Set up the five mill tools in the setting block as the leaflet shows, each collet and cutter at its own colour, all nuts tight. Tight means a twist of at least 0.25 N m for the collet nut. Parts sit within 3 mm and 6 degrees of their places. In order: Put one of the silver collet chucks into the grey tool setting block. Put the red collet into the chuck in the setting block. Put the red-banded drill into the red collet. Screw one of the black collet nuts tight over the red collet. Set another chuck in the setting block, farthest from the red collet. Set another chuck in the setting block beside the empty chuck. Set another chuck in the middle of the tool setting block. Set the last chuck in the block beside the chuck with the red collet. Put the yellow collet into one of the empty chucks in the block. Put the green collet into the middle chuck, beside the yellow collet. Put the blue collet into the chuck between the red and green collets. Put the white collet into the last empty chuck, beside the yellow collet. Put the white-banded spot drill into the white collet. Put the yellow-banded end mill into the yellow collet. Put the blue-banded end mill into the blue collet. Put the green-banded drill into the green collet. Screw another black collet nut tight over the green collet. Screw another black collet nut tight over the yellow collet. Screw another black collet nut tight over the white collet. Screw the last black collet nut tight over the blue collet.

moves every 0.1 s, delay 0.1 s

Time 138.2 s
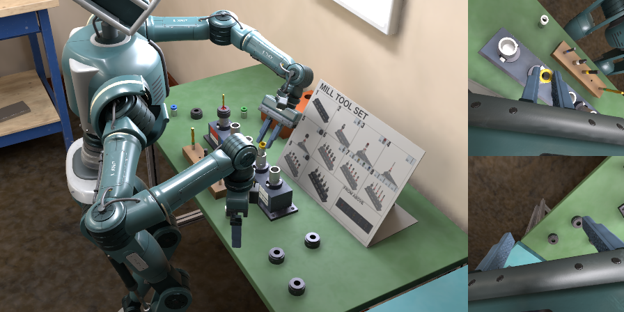C538 R507747507500600500508500600110e443712473 L525755598456583467420480557020e497700669

L500501500496500495500
L498500502495500493500
L498500501496500495500
L499500500
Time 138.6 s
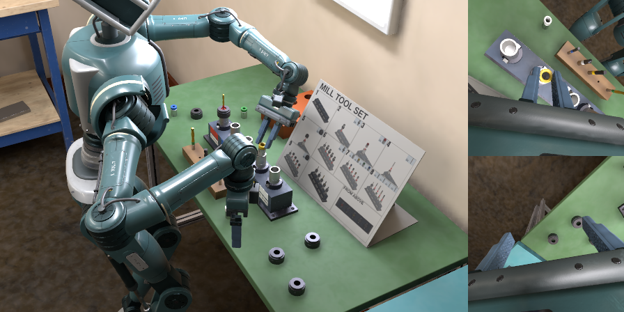C538 R507747507500600500508500600110e443712473 L525756598462585462419489557020e496700674

hold
hold
L498500502498500496500
L497501503495500492500
